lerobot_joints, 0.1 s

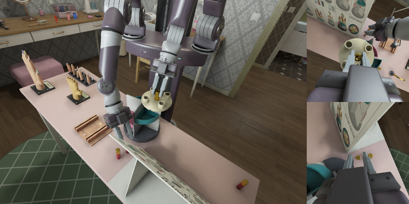R joints -6 34 72 41 69 26 -110, 539 -50 102, 32 44 -84, 81 -59 0, 31. L joints -31 16 22 129 34 -18 -14, 397 32 254, 49 -9 -87, -17 -98 0, 21. Torso joints 782. Base. Camera 871 96 618, -74 -12 -66, -24 97 9
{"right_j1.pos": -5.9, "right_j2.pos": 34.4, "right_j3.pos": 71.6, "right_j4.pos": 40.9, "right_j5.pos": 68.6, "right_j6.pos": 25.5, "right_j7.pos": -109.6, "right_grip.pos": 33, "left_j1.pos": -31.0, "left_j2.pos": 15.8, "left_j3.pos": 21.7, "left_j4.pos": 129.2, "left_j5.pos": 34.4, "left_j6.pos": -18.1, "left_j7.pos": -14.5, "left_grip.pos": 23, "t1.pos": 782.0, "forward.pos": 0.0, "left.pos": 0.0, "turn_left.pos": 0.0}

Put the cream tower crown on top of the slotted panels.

{"right_j1.pos": -5.9, "right_j2.pos": 34.5, "right_j3.pos": 71.5, "right_j4.pos": 40.9, "right_j5.pos": 68.6, "right_j6.pos": 25.5, "right_j7.pos": -109.5, "right_grip.pos": 33, "left_j1.pos": -32.0, "left_j2.pos": 16.5, "left_j3.pos": 21.6, "left_j4.pos": 128.8, "left_j5.pos": 35.3, "left_j6.pos": -18.4, "left_j7.pos": -14.8, "left_grip.pos": 0, "t1.pos": 782.1, "forward.pos": 0.1, "left.pos": 0.0, "turn_left.pos": 0.0}
